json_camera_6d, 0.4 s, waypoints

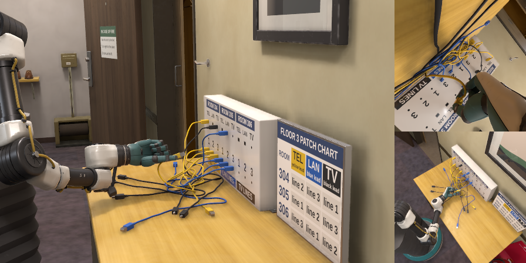R -66 76 1594, 96 -6 -26, 26 -1 97, 1, tips 16 34 124, 16 56 125, 6 45 63, -10 43 56, -22 42 51. Base. Camera 496, -2 -98 -19
{"arm": {"position": [-0.066, 0.076, 1.594], "rotation": [0.057, 0.998, -0.008, 0.260, -0.007, 0.966], "gripper": 0.001, "thumb": [0.016, 0.034, 0.124], "index": [0.016, 0.056, 0.125], "middle": [0.006, 0.045, 0.063], "ring": [-0.010, 0.043, 0.056], "little": [-0.022, 0.042, 0.051]}, "base": [0.000, 0.000, 0.000]}

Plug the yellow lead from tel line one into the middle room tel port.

{"arm": {"position": [-0.051, 0.041, 1.630], "rotation": [-0.007, 0.939, -0.345, 0.537, 0.294, 0.790], "gripper": 0.001, "thumb": [0.019, 0.060, 0.113], "index": [0.021, 0.031, 0.112], "middle": [0.006, 0.045, 0.063], "ring": [-0.010, 0.043, 0.056], "little": [-0.022, 0.042, 0.051]}, "base": [0.000, 0.000, 0.000]}
